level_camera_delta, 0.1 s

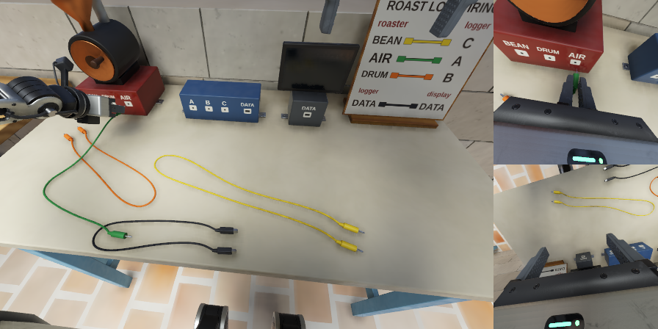R 148 67 257, 0 100 0, -100 0 10, 110. L -379 349 505, 12 64 76, 99 1 -16, 11. Base. Head 5 50. Camera 415, 0 77 64, 100 0 0

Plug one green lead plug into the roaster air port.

R500500500 L500507511500494500489 B500500500
